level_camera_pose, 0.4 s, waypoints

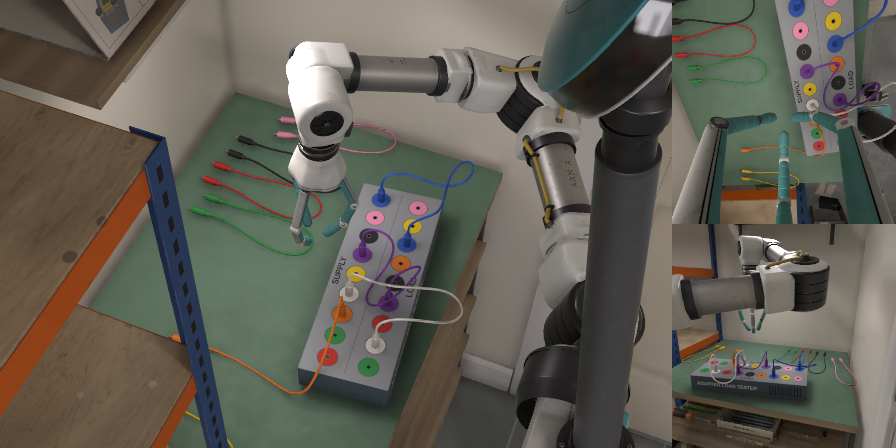R -43 1298 990, -6 100 2, 51 4 -86, 26, tips 0 -20 200, 17 10 199, -16 10 199. Base. Camera 1486, -1 79 61, 100 1 0
R489824497494600502551504414026t500500500i500500500m500500500 B500500500

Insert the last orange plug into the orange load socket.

R455830482484599505583516447026
